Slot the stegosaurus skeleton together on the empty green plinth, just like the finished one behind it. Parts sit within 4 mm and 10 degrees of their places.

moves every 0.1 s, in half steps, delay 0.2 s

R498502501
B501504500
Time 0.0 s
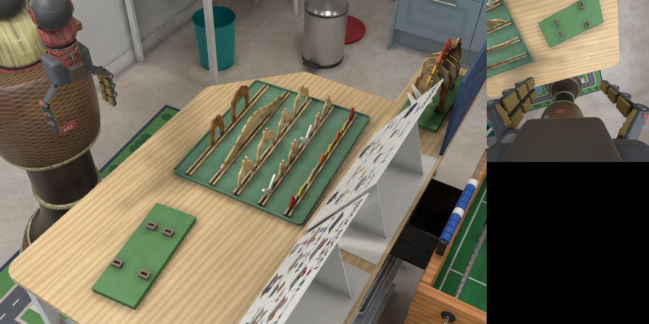C545 R396709497500600500427500432132e346581567

B502513500
B503525500
B505538500
B507549500
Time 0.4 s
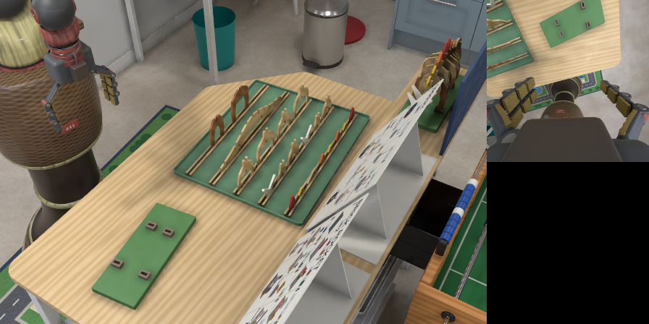C545 R399709498501600500427500432132e348581568

B508556500
B509561500
R496500501 B509563500
B509562500
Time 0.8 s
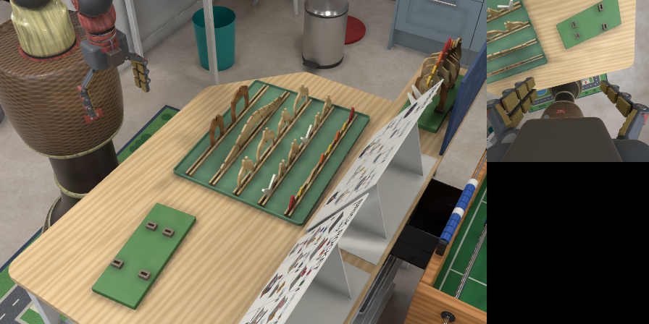C545 R417709511500600500427500432132e364582579

B509559500
B508552500
B506543500
B504532500
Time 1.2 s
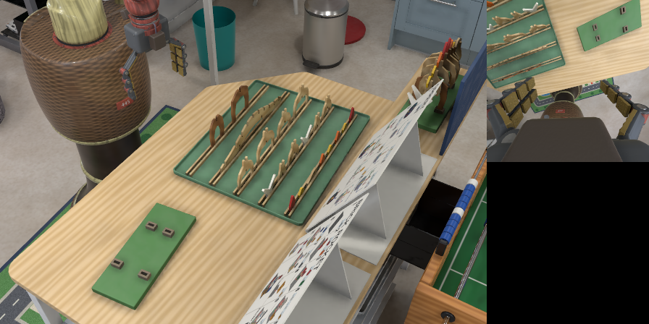C545 R439709526500600500427500432132e386581594

B503520500
hold
hold
hold
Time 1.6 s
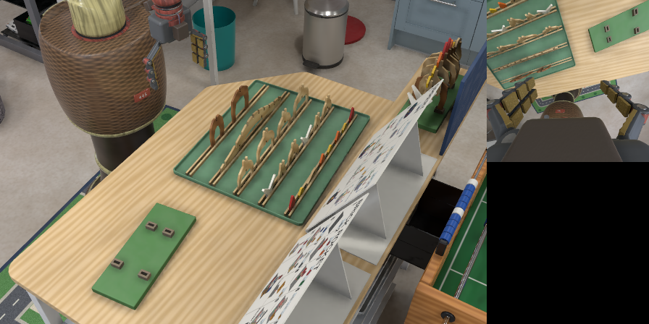C545 R449709533500600499427499432132e398581603

hold
hold
hold
hold
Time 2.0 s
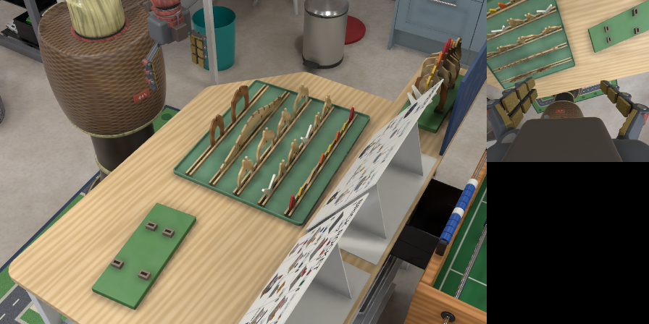C545 R449709533500600500427500432132e398581603

R504494502500496500460
R513488505500490500460
R524492510500480500460
R531504513500470500500
R541512513500464500500
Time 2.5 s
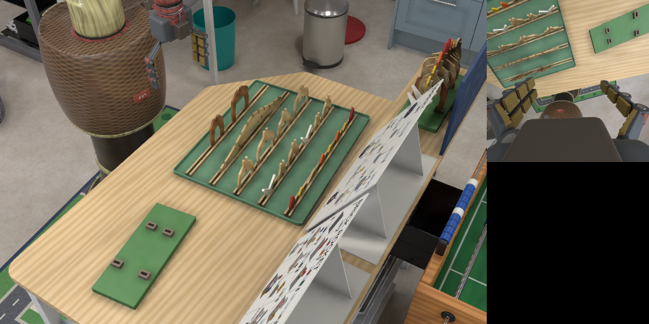C545 R450707533500600500429500429132e398581603

R546518514502462499460
R551524518502464499460
R554528519499464498460
R560532520499462498460
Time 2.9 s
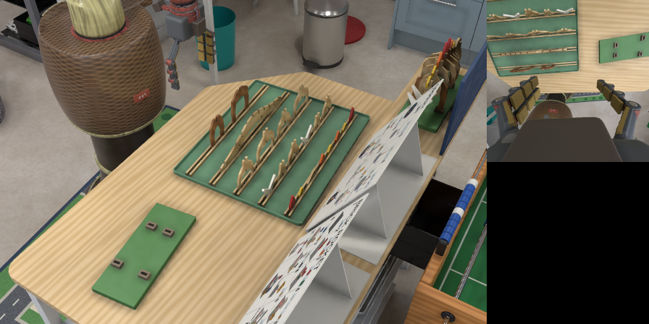C545 R459709536500600500449500414118e402583602

R561534522501462497460
R563538522502464499460
R563540522502464499460
R566542523501462497460
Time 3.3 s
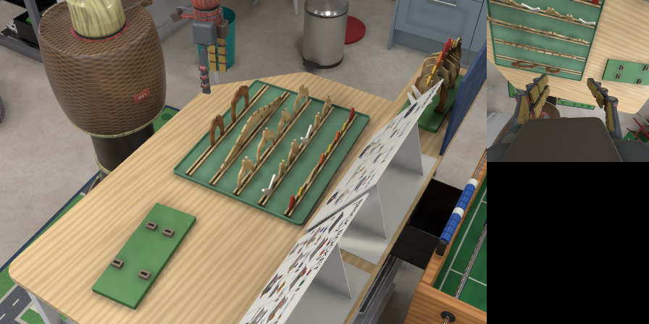C545 R472716540500600500475500403081e411586599

R566542523499462498463
R566544523499462498500
R566546523501462497500
R565548521501464497500
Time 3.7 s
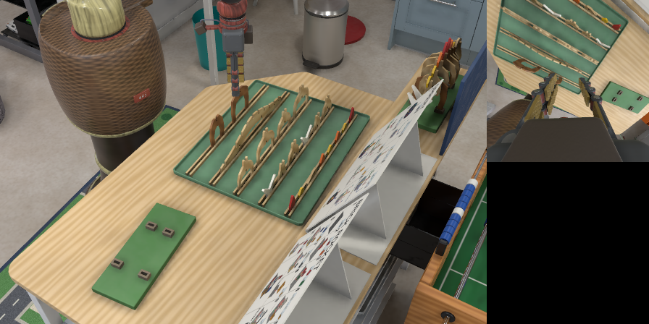C545 R486724545499600500503500400045e422592596

R567548520501464497500
R567550520501462497500
R565550521499462498500
R563550522499462498500
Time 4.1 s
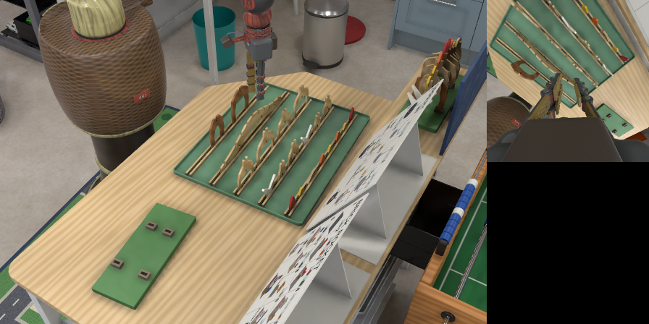C545 R501735549499600500530500405026e434600594

R561550522501464497500
R560552520502464499500
R558552518501462497500
R555550516501462497500
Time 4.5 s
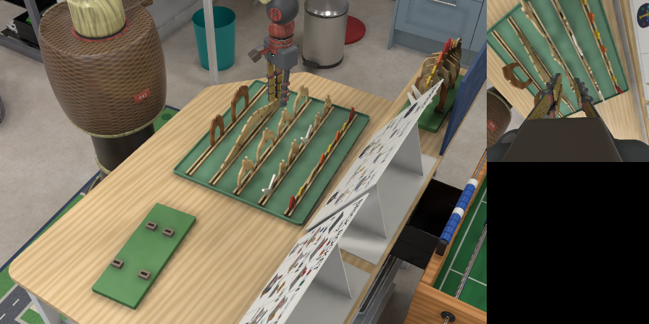C545 R516745554499600500556500417026e446610593

R547548516499462498500
R542546515499464498500
R535544512501468497500
R524540508501480497500
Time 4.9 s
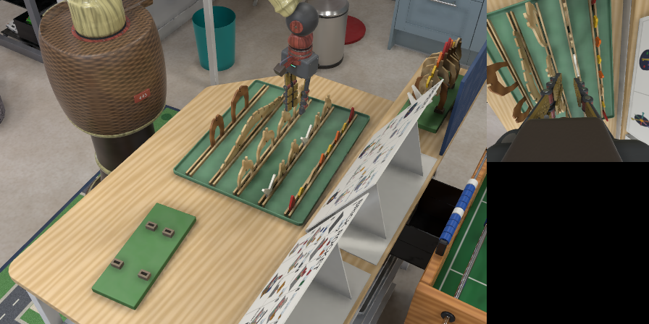C545 R528756558499600500577501436026e456621593

R513536505
R507522503
hold
hold
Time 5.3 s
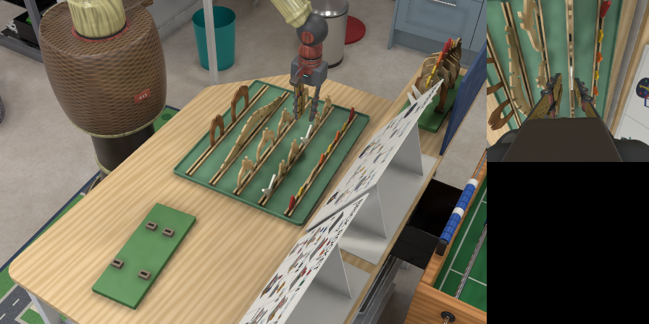C545 R535765560499600500586501449026e462628593

hold
R496500501
hold
R496500501
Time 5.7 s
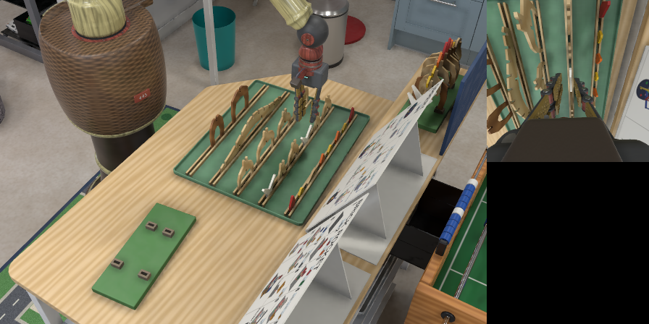C545 R535766560500600500586500449026e462629593

R494500502
hold
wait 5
R503510498
R509520499
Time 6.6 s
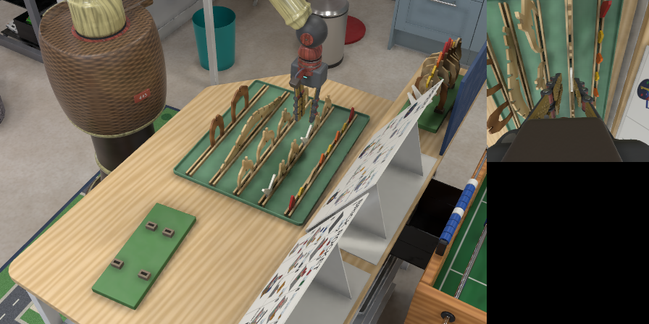C545 R535766560500600500586500449026e462629593

R509534499
R509542499
R503550501499498498500
R500546500
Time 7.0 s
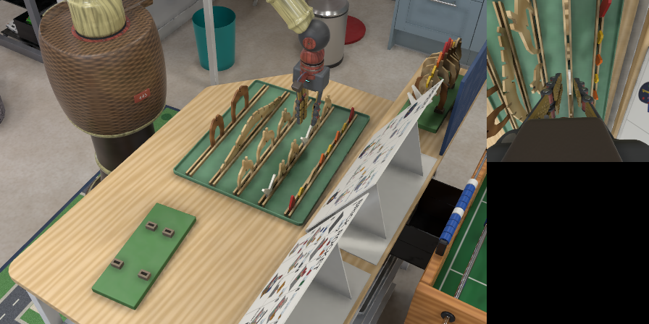C545 R537770560500600500586500449026e464633592

R497536499
R497526499
R498514501
hold
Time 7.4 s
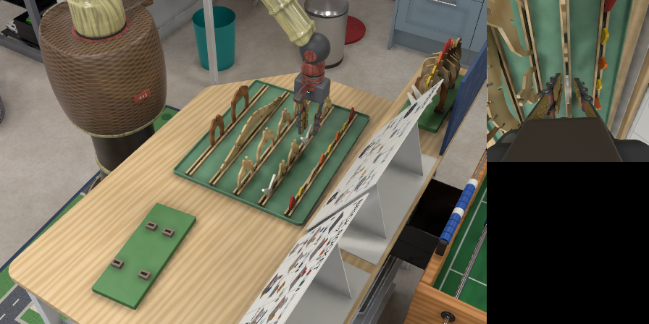C545 R537779560500600500586500449026e467639591

hold
R496500501502500499474
hold
R497500499
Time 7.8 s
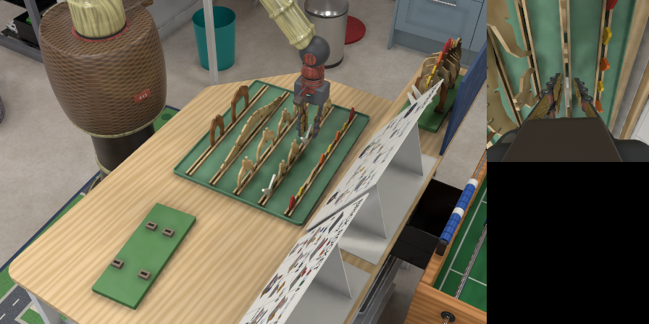C545 R537781560500600500586499449026e467640591

hold
hold
hold
hold
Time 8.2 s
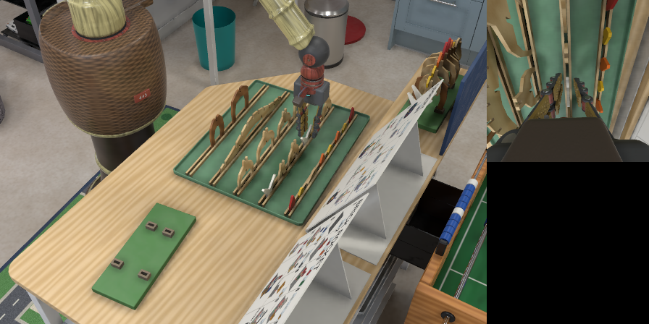C545 R537781560501600500586500449024e467640591

hold
hold
hold
hold
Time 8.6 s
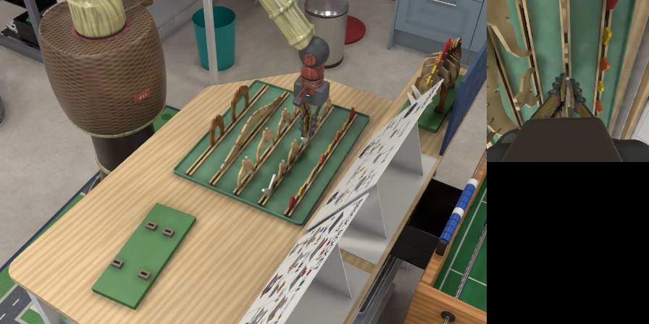C545 R537781560501600500586500449006e467640591

hold
R497482499
R497460499499502498500
R498434504499506498500
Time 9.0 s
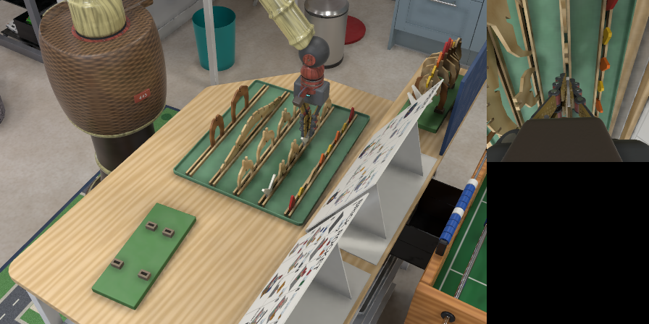C545 R537781560501600500586500449005e467640591

R492422510500512500500
R491424516501524502500
R489440522501532502500
R488456528501536502500
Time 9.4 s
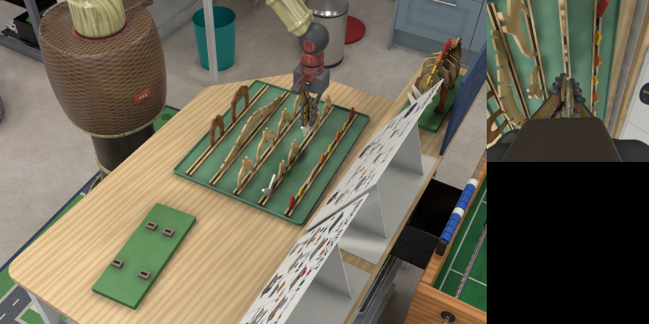C545 R537769560502600500584498445005e463631593

R485464532501538502500
R484470533501538502500
R482474534500538500500
R482480537500538500500
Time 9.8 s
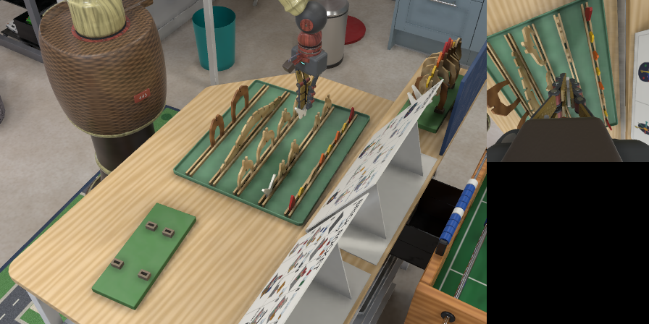C545 R535758566501600500567499426005e459622597

R483484538500536500500
R483490538501536502500
R482494537501538502500
R481498540500538500500
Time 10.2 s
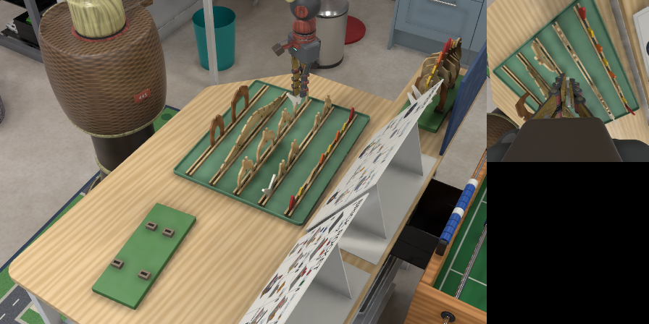C545 R531753574501600499544499410005e456616602

R481500540502536499500
R481504540502536499500
R481506540500538500500
R482512537500538500500
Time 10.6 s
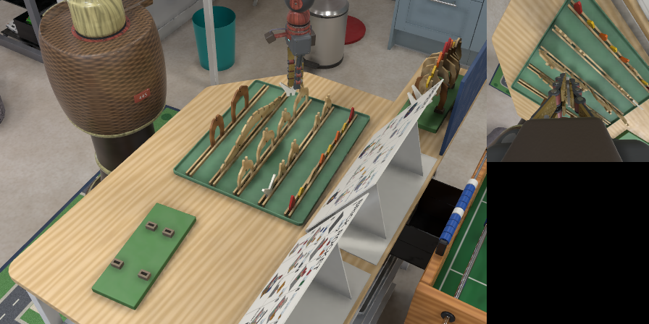C545 R528752582501600500517500401005e454613606

R482516537501536502500
R483518536502536499500
R483522536502538499500
R482528534500538500500
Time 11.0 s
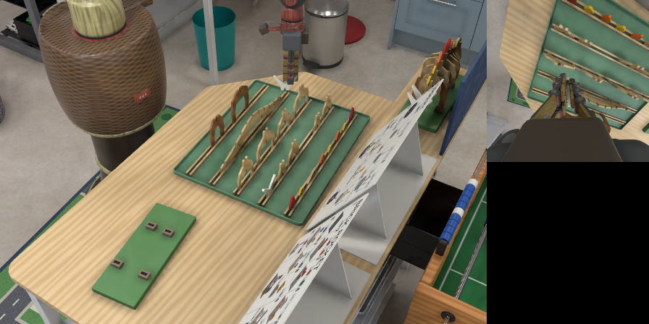C545 R525755590500600500489500401005e453612610

R483534531500536500500
R485540527500534500500
R489542522500530500500
R492542513500518500500
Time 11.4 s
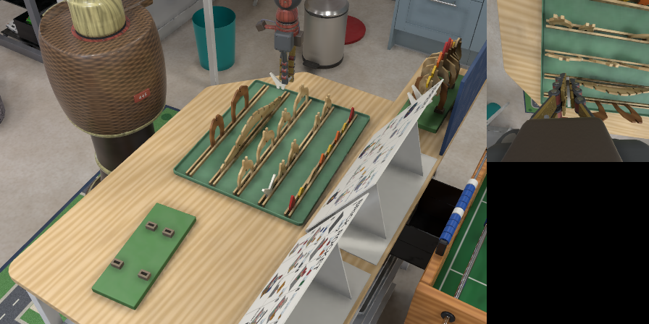C545 R521761598501600500462500407005e454613613

R495538506
R495522503501502497500
R497508502
hold
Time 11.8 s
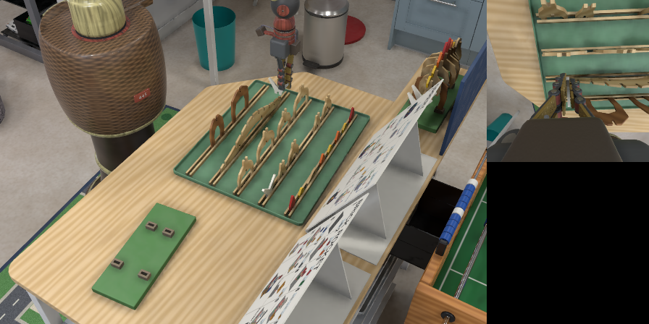C545 R520769601500600500449500414005e458618614

hold
hold
hold
hold
R497502499
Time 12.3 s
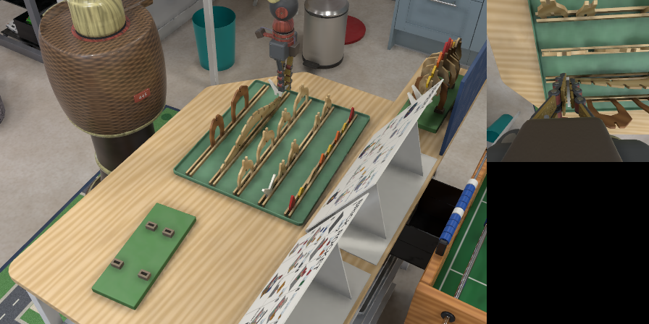C545 R520770601501600500449500414005e458618614

R496506501498500501500
R497510502
R498512501
R498510501
R497510499
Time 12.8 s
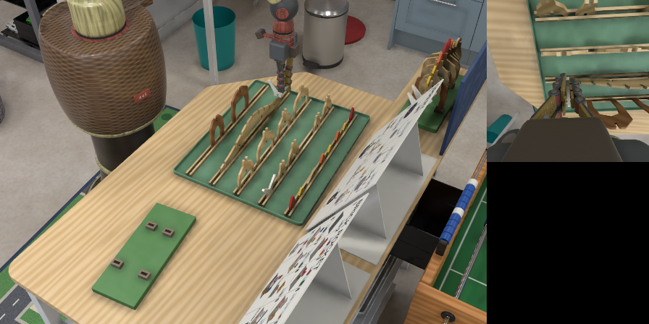C545 R520771601501600499449500414005e458619614

R497510499
R497510499
R497512499
R497514499
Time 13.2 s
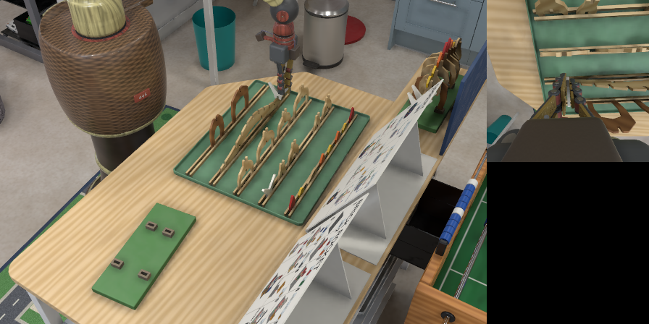C545 R520773601501600499449500414005e459620614

R498514501
R498512501
R496512501
R496512501
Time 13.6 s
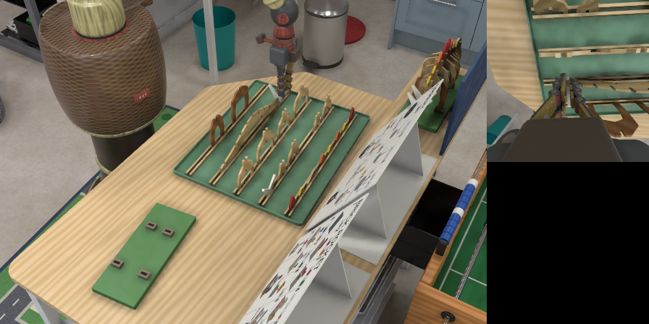C545 R520776601500600499449500414005e460622614

R497512499
R497512499
R497510499
hold
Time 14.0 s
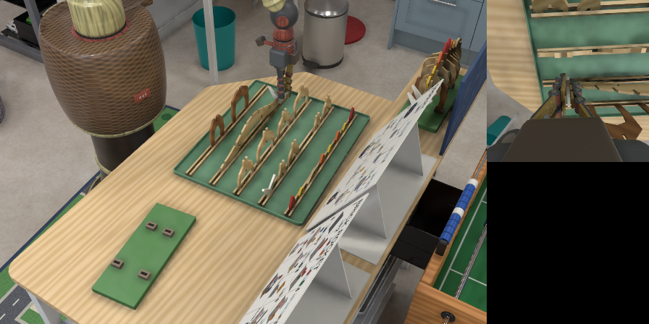C545 R520778601501600499449500414005e461623614

hold
R496504501
R496502501499500498510
hold
hold
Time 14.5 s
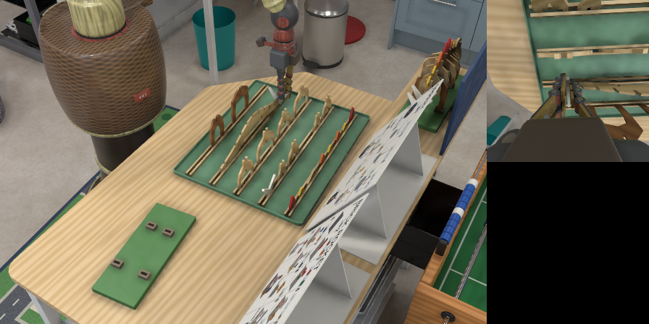C545 R520778601500600499449500414005e462624614

hold
hold
hold
hold
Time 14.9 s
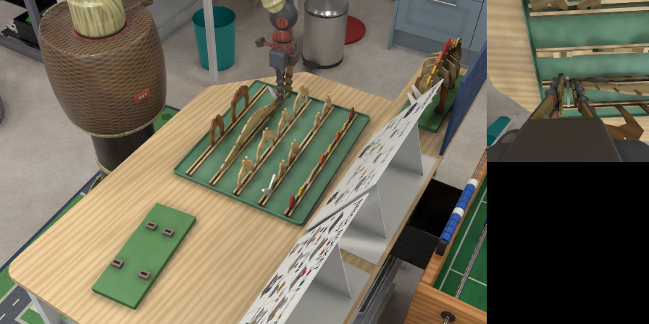C545 R520779601501600499449499414016e461624614

hold
hold
hold
R500500500
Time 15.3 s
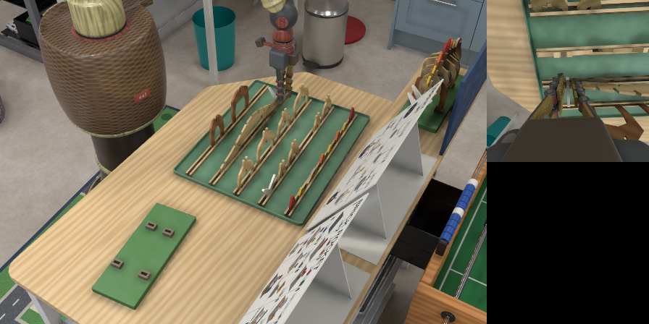C545 R520778601501600499449499414016e461624614

hold
hold
hold
R497482499
R497458499
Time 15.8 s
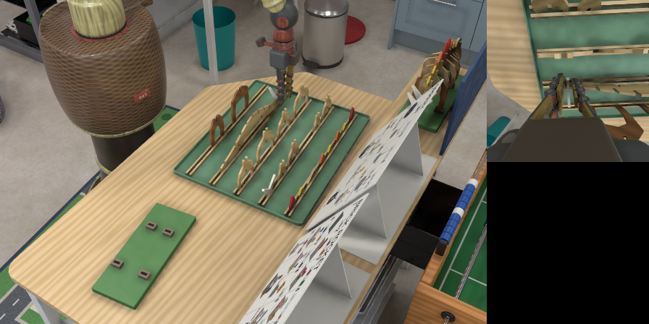C545 R520778601501600499449499414016e462624614

R497428495
R495412489500504500500
R494414473500516500500
R491428455501530502510
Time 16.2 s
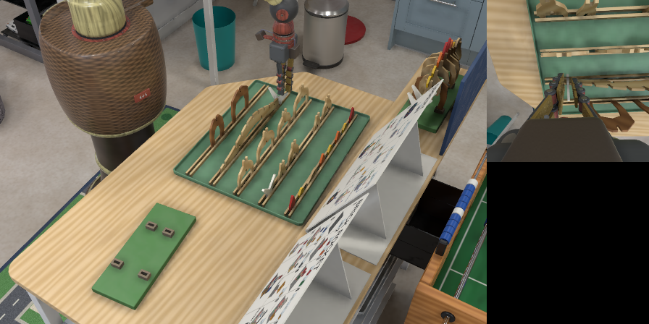C545 R520770601501600499449499414016e458618615

R487448441501538502500
R484460431501538502500
R484472424501538502500
R484480419500538500500
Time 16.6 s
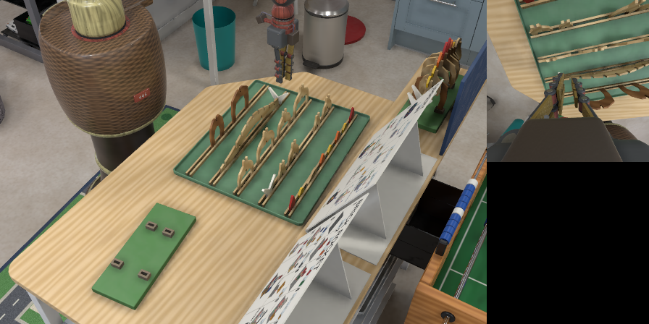C545 R519754592501600499434500425016e450609612

R481490416498538501500
R482494413498538501500
R482500410500538500500
R480506407500538500500
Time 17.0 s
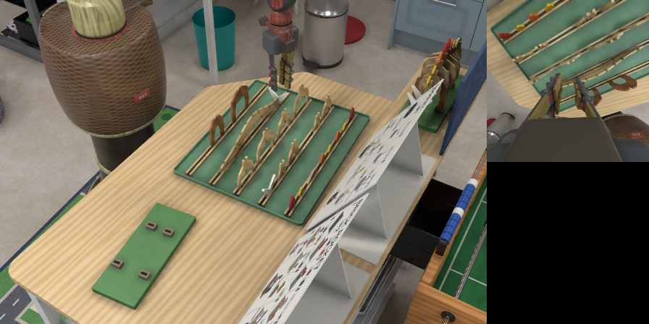C545 R516749575500600500415500447026e446607603

R482510406500538500500
R480514407498538501500
R482516406497538499500
R480520407497538499500
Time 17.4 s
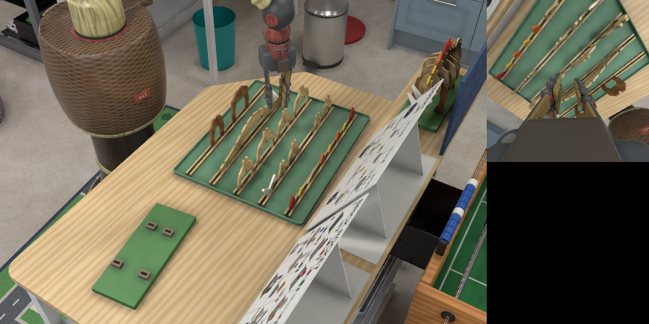C545 R512750555500600501404500473026e445611593

R480524407499538498500
R481526409499538498500
R482528410499538498500
R483532415498536501500
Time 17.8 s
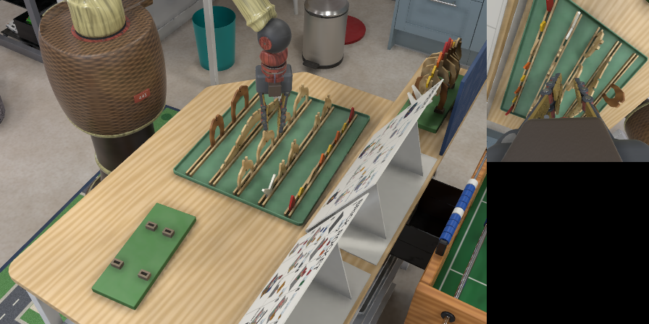C545 R509754535500600501400500502026e445617581

R482534420498536501500
R483536425499538498500
R487536434499536498500
R488536447497532499500
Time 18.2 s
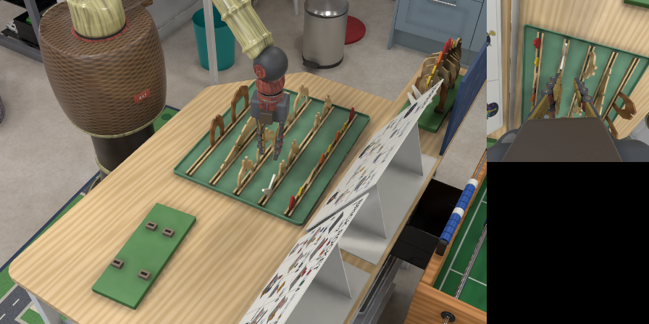C545 R505761516500600501404499529026e445626570

R492534464497522499500
R494532477
R496520491
hold
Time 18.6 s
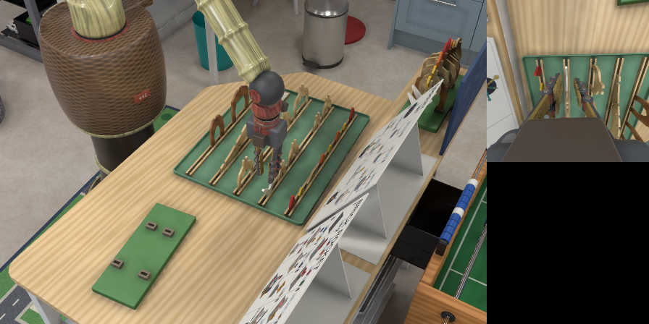C545 R503768504500600501414500550026e445635562

R498500501
hold
hold
hold
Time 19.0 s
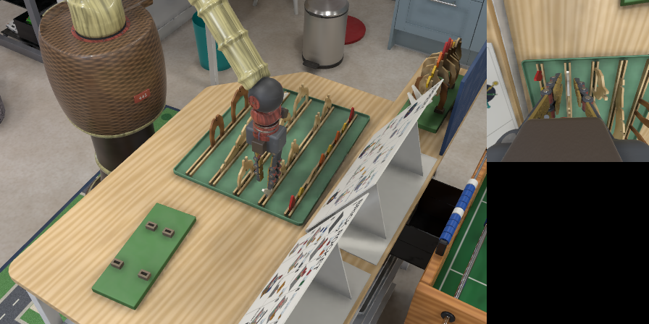C545 R503771502501600500414500551026e445637561

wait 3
R498510501
R498522501
R498536501
R497540499
